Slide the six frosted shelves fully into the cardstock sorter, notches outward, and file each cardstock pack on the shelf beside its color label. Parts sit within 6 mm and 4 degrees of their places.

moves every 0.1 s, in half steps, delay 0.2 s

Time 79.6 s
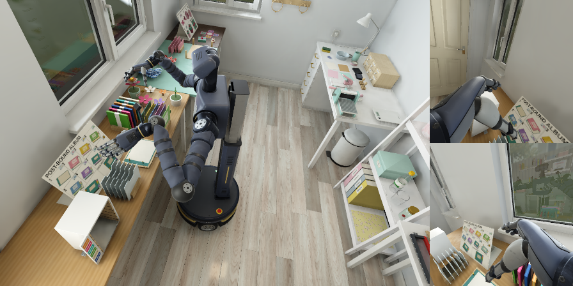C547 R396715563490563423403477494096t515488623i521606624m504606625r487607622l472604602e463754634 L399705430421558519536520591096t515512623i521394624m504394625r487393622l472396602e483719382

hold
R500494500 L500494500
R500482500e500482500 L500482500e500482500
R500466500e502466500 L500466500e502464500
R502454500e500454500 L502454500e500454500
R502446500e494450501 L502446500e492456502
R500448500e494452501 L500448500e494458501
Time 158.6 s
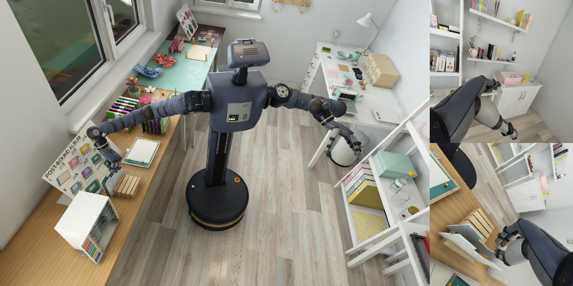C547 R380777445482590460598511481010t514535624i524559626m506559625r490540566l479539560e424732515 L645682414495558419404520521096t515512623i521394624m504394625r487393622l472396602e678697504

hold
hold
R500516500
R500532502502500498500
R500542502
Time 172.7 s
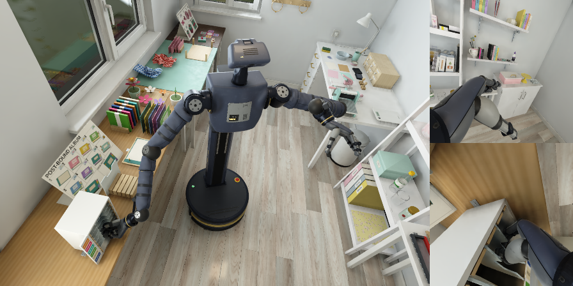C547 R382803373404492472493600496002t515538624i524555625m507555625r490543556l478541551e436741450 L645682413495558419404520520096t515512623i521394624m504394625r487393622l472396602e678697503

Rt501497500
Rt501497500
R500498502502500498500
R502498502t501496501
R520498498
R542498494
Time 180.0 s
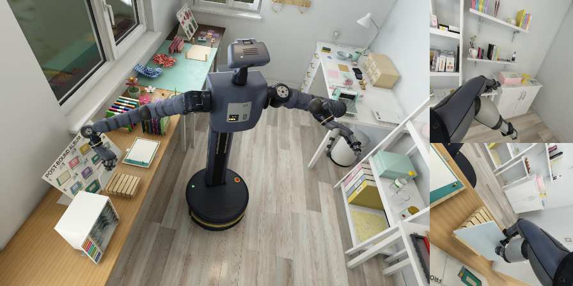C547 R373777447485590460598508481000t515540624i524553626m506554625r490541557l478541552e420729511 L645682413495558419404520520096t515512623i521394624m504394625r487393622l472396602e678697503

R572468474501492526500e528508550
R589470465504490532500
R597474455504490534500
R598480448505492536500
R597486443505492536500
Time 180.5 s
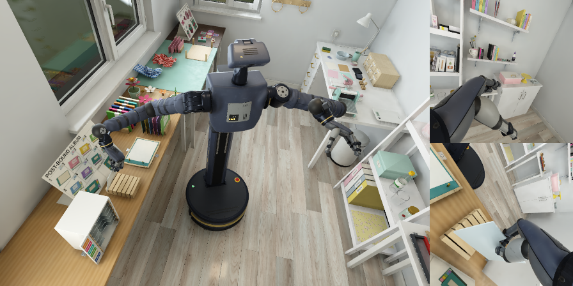C547 R387771442470587461595527487000t515540624i524553626m506554625r490543556l478542551e426731520 L645682414495558419404520520096t515512623i521394624m504394625r487393622l472396602e678697503

R594492437507490535500
R591496432507492535500
R586504426507494535500
R581514421506494533500
R570520421508496533500e457484382
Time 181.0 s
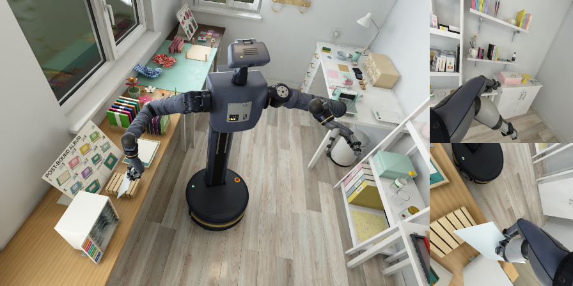C547 R414767424442573463579561497000t515540624i524553626m506554625r490543556l478542551e421729513 L645682414495558419404520520096t515512623i521394624m504394625r487393622l472396602e678697503

R555526426506498529500e468482378
R544530432505500527500e481482379
R534536434505500527500e498496386
R524540436503502528500e526532403
R520548433503502526500e556570422
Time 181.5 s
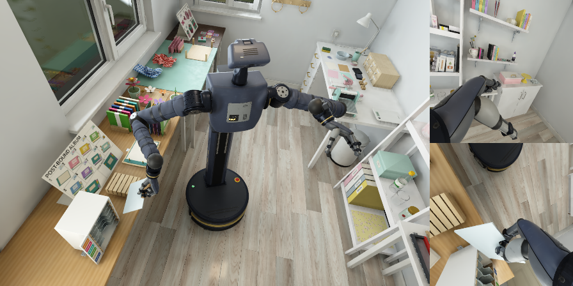C547 R428773406425557466560580503000t515540624i524553626m506554625r490543556l478542551e414725487 L645682413495558419404520520096t515512623i521394624m504394625r487393622l472396602e678697503

R516562426504502530500e575580424
R511572418503504534500
R503580418501504535500
R493584424501504535500
R483586432501504535500
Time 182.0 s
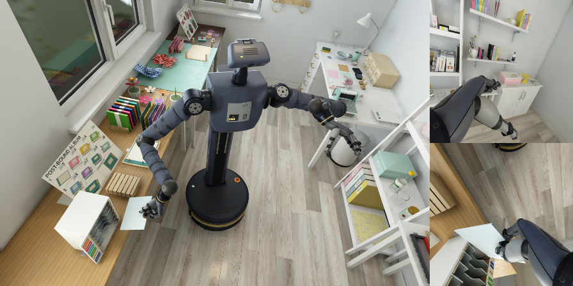C547 R431786386410534471534594504000t515540624i524553626m506554625r490543556l478542551e428740463 L645682414495558419404520520096t515512623i521394624m504394625r487393622l472396602e678697503

R476582441500502531500
R475574454499502527500
R476562468498500521500
R480544481498500513500
R484528493501500506500
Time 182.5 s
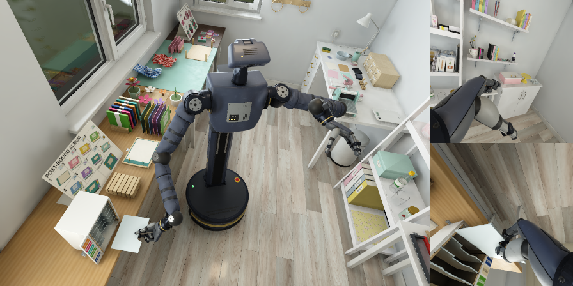C547 R425806367403502476501600502000t515540624i524553626m506554625r490543556l478542551e454748442 L645682413495558419404520520096t515512623i521394624m504394625r487393622l472396602e678697504

R488518500500500502500
R490510502500498502500
hold
hold
R500502502
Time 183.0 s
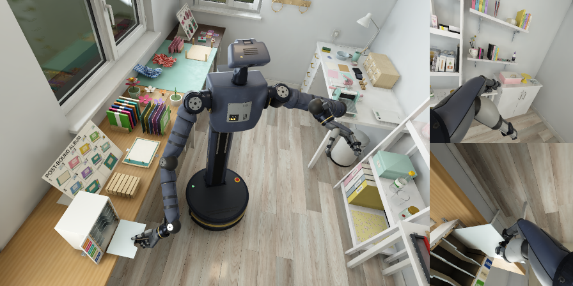C547 R421811365403496475495600501000t515540624i524553626m506554625r490543556l478542551e459748439 L645682413495558419404520520096t515512623i521394624m504394625r487393622l472396602e678697504

hold
hold
R498502502494502499500
R494502501488504500500
R492500502
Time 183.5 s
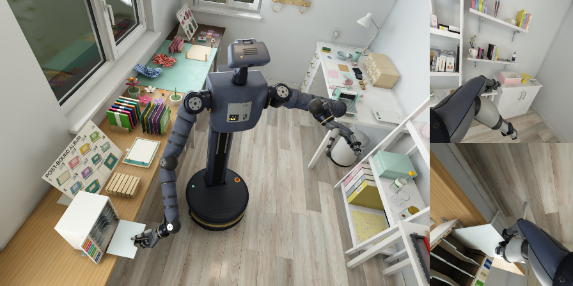C547 R421812366403496476496600500000t515540624i524553626m506554625r490543556l478542551e459748440 L645682413495558419404520520096t515512623i521394624m504394625r487393622l472396602e678697504

R492500502496502501500
R491500504
R492500502
hold
hold
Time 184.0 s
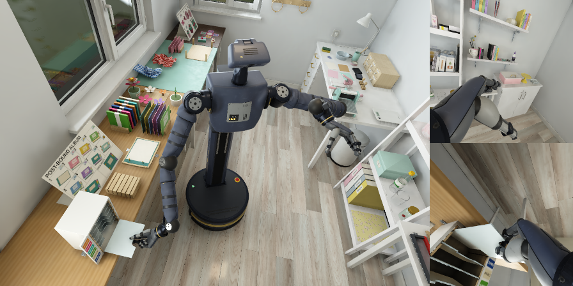C547 R419812366403494478495600496000t515540624i524553626m506554625r490543556l478542551e458748440 L645682413495558419404520520096t515512623i521394624m504394625r487393622l472396602e678697504

hold
R498498502
R492498502
R488498502
R488500502498498500500
R488500502
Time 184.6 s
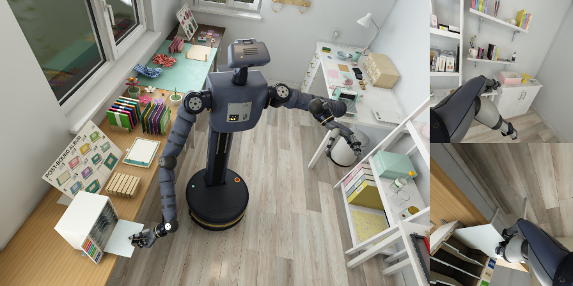C547 R418812366403494478495600496000t515540624i524553626m506554625r490543556l478542551e458748440 L645682413495558419404520520096t515512623i521394624m504394625r487393622l472396602e678697504

R490500502
R490500502
R488500502
R490498502
hold
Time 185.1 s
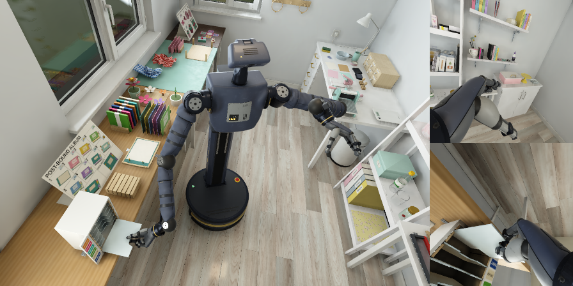C547 R415812367403494477495600495000t514540624i524553626m506554625r490543556l478542551e456748441 L645682413495558419404520520096t515512623i521394624m504394625r487393622l472396602e678697504

Rt502514495i498491496
hold
hold
R510500498
R524500495
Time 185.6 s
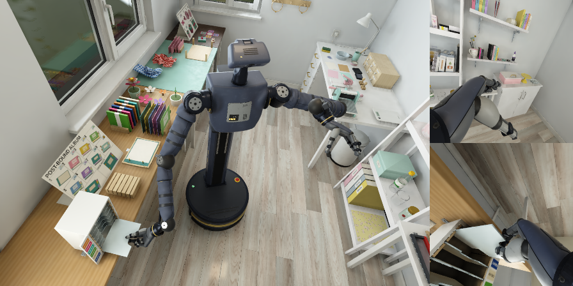C547 R414812367403494477495600495000t515540624i524553626m506554625r490543556l478542551e455748441 L645682413495558419404520520096t515512623i521394624m504394625r487393622l472396602e678697504

R531500494
R528498497
R522498498
R514500497
R508500498
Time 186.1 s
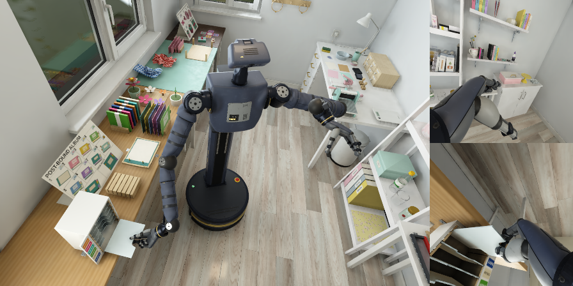C547 R421812366403494477495600495000t515540624i524552625m506554625r490543556l478542551e458749440 L645682413495558419404520520096t515512623i521394624m504394625r487393622l472396602e678697504

hold
hold
hold
R496500501498498502500
R494500501495496505500
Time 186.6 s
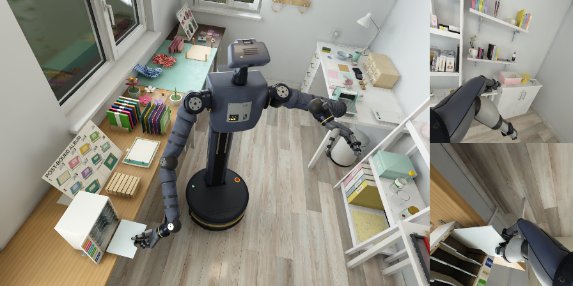C547 R422812366403494477495600495000t515540624i524552625m506554625r490543556l478542551e459749440 L645682413495558419404520520096t515512623i521394624m504394625r487393622l472396602e678697504

R493500503
R490500502
R490498502
R494498501
hold
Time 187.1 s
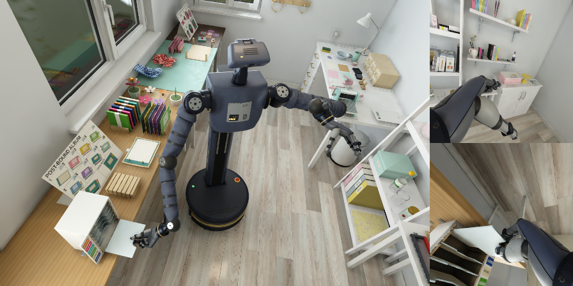C547 R420812366403491475493599492000t515540624i524552625m506554625r490543556l478542551e458749441 L645682413495558419404520520096t515512623i521394624m504394625r487393622l472396602e678697504

R498500500
hold
hold
hold
R496500501498498500500
R492500500
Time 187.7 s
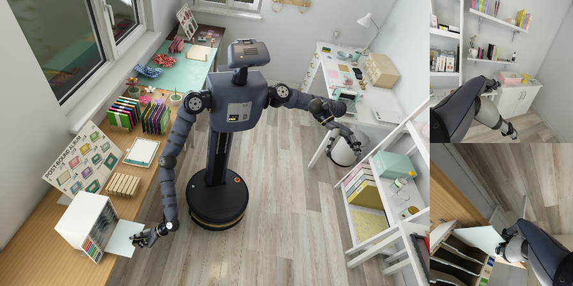C547 R419812366403491475493599492000t515540624i524552625m506554625r490543556l478542551e457749441 L645682413495558419404520520096t515512623i521394624m504394625r487393622l472396602e678697504

R488500502
R488500502
R488500502
R488498502
R488498502
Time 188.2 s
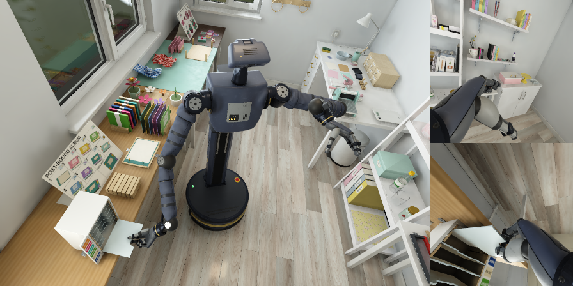C547 R417812366404491475493599491000t515540624i524552625m506554625r490543556l478542551e456749442 L645682413495558419404520520096t515512623i521394624m504394625r487393622l472396602e678697504

R490500502
hold
R498500502
hold
hold
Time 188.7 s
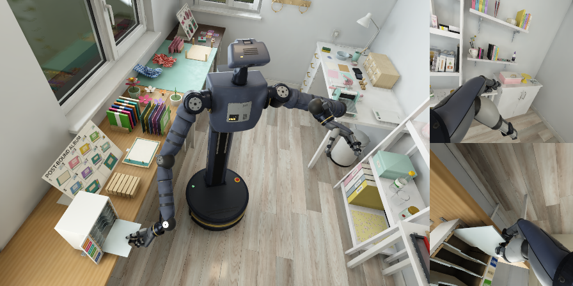C547 R415812367404491475493599492000t515540624i524552625m506554625r490543556l478542551e455748442 L645682413495558419404520520096t515512623i521394624m504394625r487393622l472396602e678697504

R494498501498500490500
R486496503496500480500
R480494504495500476500
R480496504495500474500
R480496504495498473500
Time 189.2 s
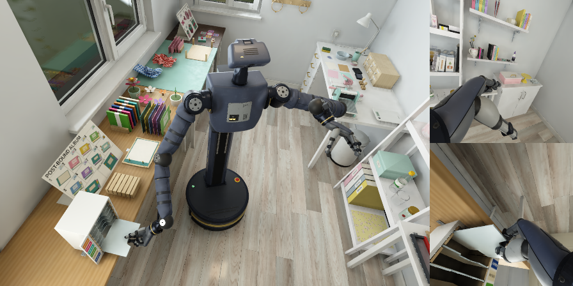C547 R412812367403502475504599489000t514540624i524552625m506554625r490543556l478542551e448747446 L645682413495558419404520521096t515512623i521394624m504394625r487393622l472396602e678697504

R480494504495498473500
R478494504495500473500t504514495
R478494504494500471500
R478496504494500471500
R476496505495500473500
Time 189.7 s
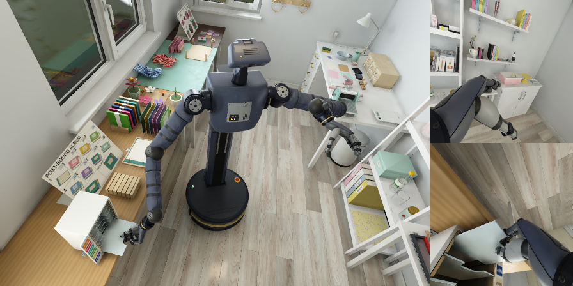C547 R408811368406523474527595485000t514540624i524552625m506555626r490543556l478542551e439744451 L645682413495558419404520521096t515512623i521394624m504394625r487393622l472396602e678697504

R465498507496500478500m499490495
R452498507497500484500
R447500508498500490500
R451500508
R460502506
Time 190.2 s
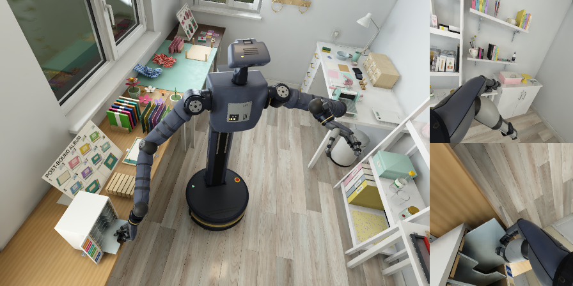C547 R397811370412540472545587481000t513540624i524551625m506556626r490543556l478542551e430738457 L645682414495558419404520520096t515512623i521394624m504394625r487393622l472396602e678697504

R474502503
R488502500
Rt506515495i498494498
hold
hold
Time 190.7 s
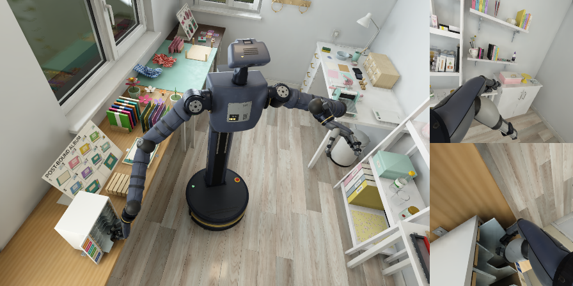C547 R392811371413540472546587481000t514540624i524551625m506556626r490543556l478542551e429737457 L645682414495558419404520520096t515512623i521394624m504394625r487393622l472396602e678697504

Rt503508498i499497499m500495498
Rt499500500i500500499m500499500
Rt500499500i500501500m500502500
Rt500497500i500503500m500503500
Rt500497499i500504500m500504499
R498500500t501493499i500509500m500507499r500499502l500499501
Rt501492499i500509500m500505499r500497503l501497503
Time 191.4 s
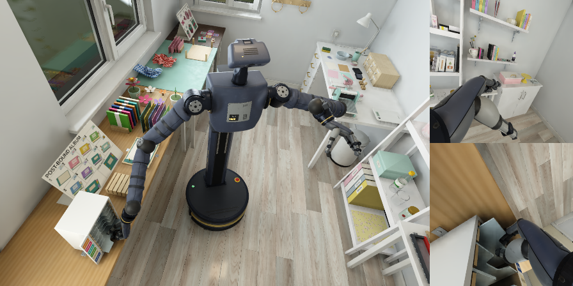C547 R392811371413540472546587481004t513537625i524553625m507558626r490543556l478542551e429737457 L645682414495558419404520520096t515512623i521394624m504394625r487393622l472396602e678697504

Rt501495500r500498506l501498505
Ri500507501r500499504
Rt501500501i500507502r500500503
Ri501508502r500500502l500501503
Ri501509502m500499500r500500502
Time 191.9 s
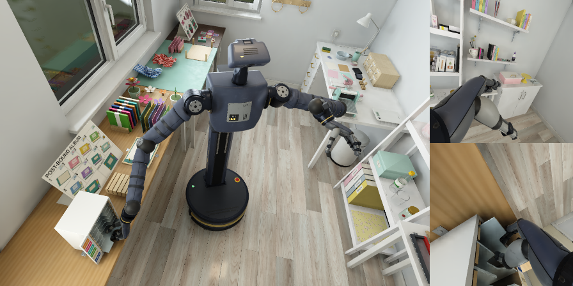C547 R391811371413540472546587481017t514530624i523559624m507564625r490540562l478539556e428737457 L645682414495558419404520520096t515512623i521394624m504394625r487393622l472396602e678697504

R512504498i501509502r500500502l500500502
R527504495i501510502r500500502l500500501
R537504493502500502500i501510503r500500502l500500501
R531498492505498503500i501504501r500500502l501500501
R521494492507498507500i500497500
R507490493511496512500i500495499
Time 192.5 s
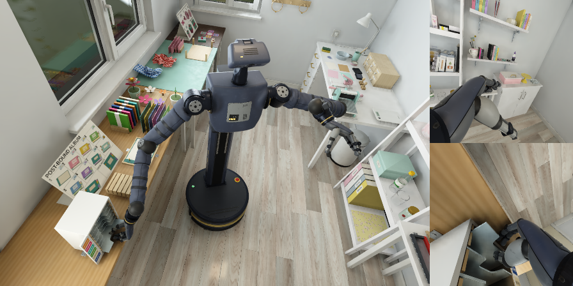C547 R397811370413540472545587482021t515530625i524569627m507563625r490540565l478540559e430738456 L645682413495558419404520520096t515512623i521394624m504394625r487393622l472396602e678697504

R499490494513496514500l500499501
R497492494510498510500
R499494496507498507500
R500496498505498505500i500499500
hold
